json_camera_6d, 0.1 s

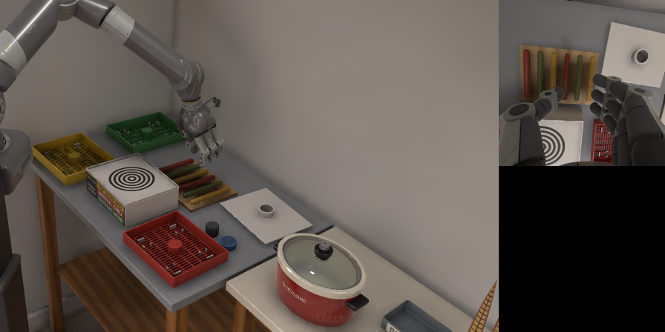R -146 -42 1844, 12 78 61, 68 39 -62, 49, tips 0 -45 176, 30 28 178, 0 28 178, -30 28 178. Base. Camera 1085, 10 -85 -51
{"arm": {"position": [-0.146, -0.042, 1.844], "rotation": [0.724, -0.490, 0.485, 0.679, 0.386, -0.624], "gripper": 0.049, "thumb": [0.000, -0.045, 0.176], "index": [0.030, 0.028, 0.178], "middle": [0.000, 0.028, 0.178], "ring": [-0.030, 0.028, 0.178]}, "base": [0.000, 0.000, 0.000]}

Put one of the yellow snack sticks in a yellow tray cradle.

{"arm": {"position": [-0.116, -0.006, 1.868], "rotation": [0.754, -0.401, 0.520, 0.656, 0.408, -0.635], "gripper": 0.035, "thumb": [0.000, -0.033, 0.176], "index": [0.030, 0.023, 0.178], "middle": [0.000, 0.023, 0.178], "ring": [-0.030, 0.023, 0.178]}, "base": [0.000, 0.000, 0.000]}
